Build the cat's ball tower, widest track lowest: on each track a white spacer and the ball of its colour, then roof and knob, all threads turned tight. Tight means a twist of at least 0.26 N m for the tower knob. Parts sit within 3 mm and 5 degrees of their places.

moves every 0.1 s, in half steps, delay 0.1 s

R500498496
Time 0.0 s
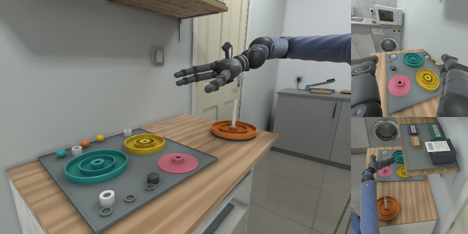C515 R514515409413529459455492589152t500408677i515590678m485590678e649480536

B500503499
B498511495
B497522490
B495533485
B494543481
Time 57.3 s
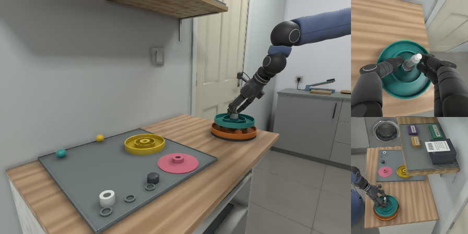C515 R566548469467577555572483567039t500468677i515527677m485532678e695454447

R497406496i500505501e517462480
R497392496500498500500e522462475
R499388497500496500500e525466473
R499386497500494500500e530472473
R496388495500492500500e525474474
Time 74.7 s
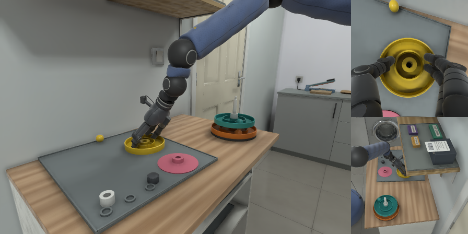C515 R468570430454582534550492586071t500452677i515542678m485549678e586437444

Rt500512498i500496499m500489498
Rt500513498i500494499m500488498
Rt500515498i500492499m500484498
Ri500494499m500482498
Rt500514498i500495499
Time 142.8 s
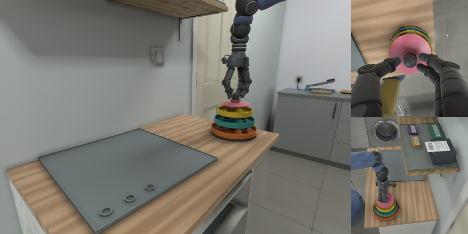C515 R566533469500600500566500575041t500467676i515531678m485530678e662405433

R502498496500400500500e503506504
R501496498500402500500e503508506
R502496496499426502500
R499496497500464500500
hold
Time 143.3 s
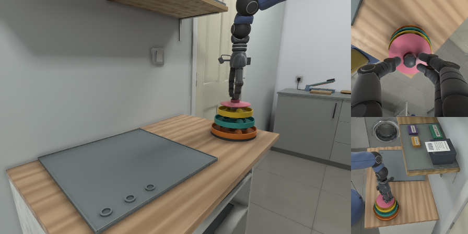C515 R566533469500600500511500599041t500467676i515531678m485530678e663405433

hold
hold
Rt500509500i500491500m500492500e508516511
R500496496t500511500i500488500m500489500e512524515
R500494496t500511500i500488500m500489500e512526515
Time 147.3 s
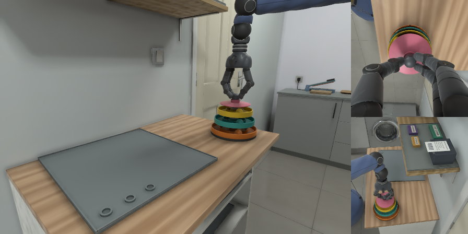C515 R567533469500600500438500578021t500477676i515519677m485522677e671431447

R499498497500572500500
R499498497500532500500e501504503
R499498497
hold
Rt500517493i500490496m500485494
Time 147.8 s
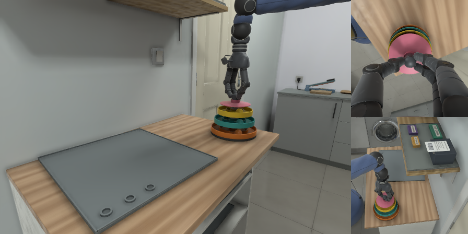C515 R566533469500600500466500594021t500477676i515519677m485522677e672432447

R499496497t500508498i500496499m500493498
R499494497t500499500i500501500m500501500e498490495
Rt500498500i500502500m500502500e497482492
R499496497500500500500t500498500i500503500m500503500e497482492
R499498497t500497500i500504500m500503500e500490496
Rt500493500i500510500m500507500
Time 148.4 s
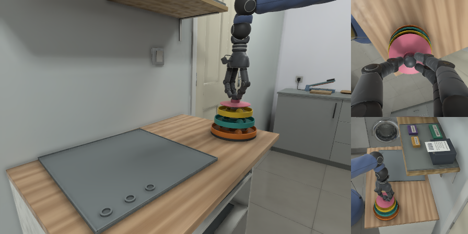C515 R566533469500600500466500594027t500474676i515522677m485526678e671428446

R501498498500472500500i500511500m500505500
R501498498500432500500i500507500e501496498
R501498498502406501500
R499496497502398501500e498490495
R499496497500398500500
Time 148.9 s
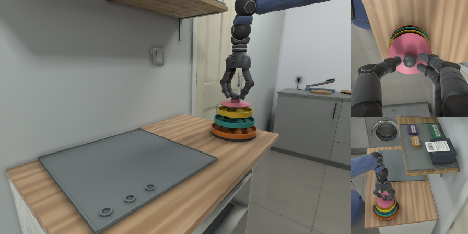C515 R567533469500600500425500566041t500468676i515531677m485531678e671426445

R499496497500398500500e496488495
R499498497499400502500
R501496498502404501500e499486493
R501498498502406501500
R498496499502404501500e499502502
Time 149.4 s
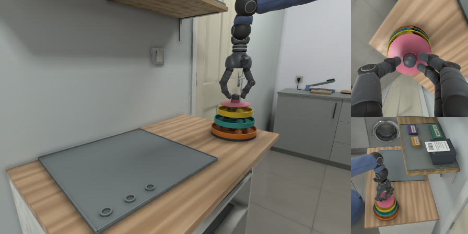C515 R567533469500600500403500474041t500468676i515531677m485531678e670422443

R498498499500402500500
R498498499500400500500e496494498
R499496497500398500500
R499494497502398501500e495486493
R497496496502400501500
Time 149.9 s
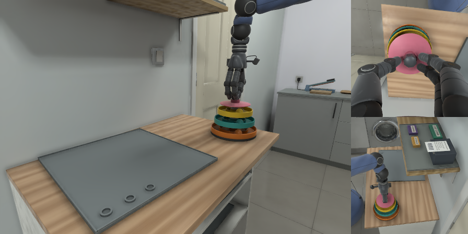C515 R567533470500600500453500412041t500468676i515531677m485531678e669420442

R497498496502400501500e493486492
R499498497500398500500
R499496497500402500500e492486494
R497496496500436500500
hold
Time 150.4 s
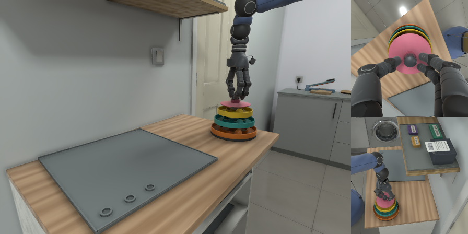C515 R566533470500600500538500407041t500468676i515531677m485531678e667415439

R499498497500496500500
hold
hold
Rt500503500i500498500m500497500
R499494497t500511500i500490500m500489500e509518509
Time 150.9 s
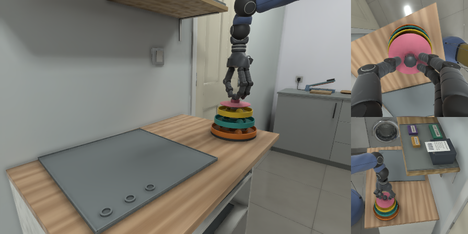C515 R566533470500600500542500409040t500468676i515531677m485530678e667416440

Rt500511500i500489500m500489500e513526514
R502496496t500510500i500489500m500489500e511526513
R500496496t500503499i500499500m500498499e507522513
R500500496500506500500t500511496i500496498m500492497e504516509
R499500497500540500500t500518492i500491496m500487495e503512508
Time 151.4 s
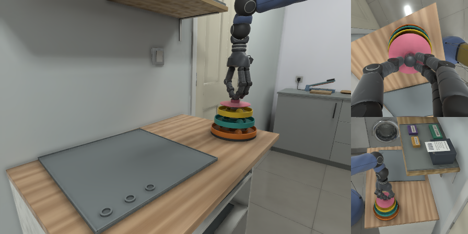C515 R566533470500600500541500409024t500476677i515523678m485523678e668420442

R502500496500576500500t500521491i500487495m500484494
R502498496500594500500e506522510
R500498496500598500500t500521492i500488496m500483494
R500498496501598498500t500520492e498506504
R500498496499596497500e497500501
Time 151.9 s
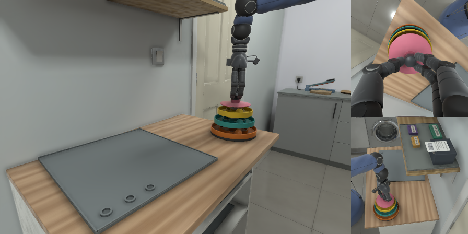C515 R567533470500600500457500410021t500478676i515521677m485521678e670423443

R498498495498596499500
R498498495500598500500e506520510
R500498496500596500500
R498498495500584500500e503514508
R498498495498572499500
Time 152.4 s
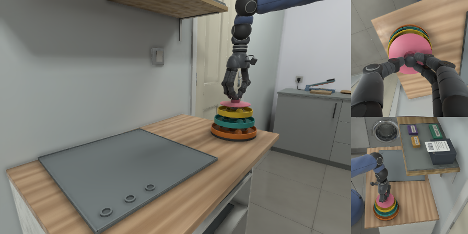C515 R567534470500600500407500464020t500478676i515521677m485521677e671425444

R498498495500566500500
R497498496500564500500
R497498496500564500500e500510504
R497498496498566499500
R497496496500566500500
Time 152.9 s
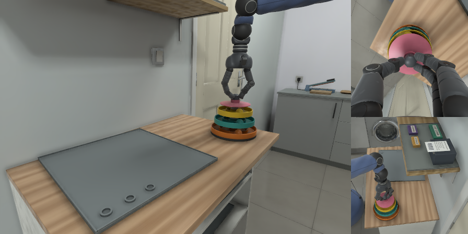C515 R567534469500600500403500523020t500478676i515520677m485521677e671428445

R497498496500562500500
R497498496500546500500e498506504
R499496497500492500500
hold
hold
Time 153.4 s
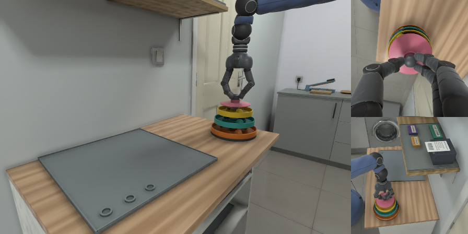C515 R567534469500600500409500541020t500478676i515520677m485521678e672429446

hold
hold
R499498497500508500500
R499500497500516500500t500527488i500483494m500479492
R499500497500518500500t500528487i500482494m500477491e499496497
R499500497500518500500t500529486i500482493e496480491
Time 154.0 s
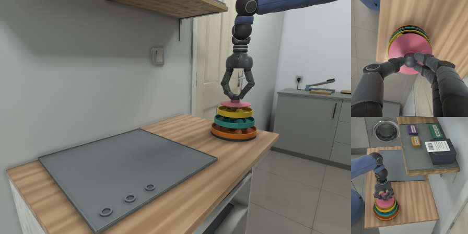C515 R567534469499600500413499549019t500478676i515520677m485521677e672428446

hold
R499500497500506500500
hold
hold
R499500497501514498500
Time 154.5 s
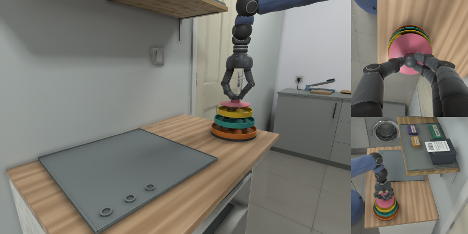C515 R567534469499600500416499554019t500479676i515520677m485520677e672426445

R499502497501526498500
R499502497500534500500
R499504497500532500500e501508503
R499504497500522500500
hold
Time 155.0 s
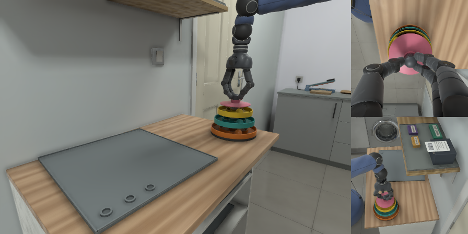C515 R567534469499600501430499571019t500479675i515520677m485520677e671427445

hold
R498502499t500522491i500486496m500483494
Rt500508497i500495498m500494498
Rt500499500i500501500m500501500
Rt500498500i500502500m500502500
Rt500498500i500503500m500503500
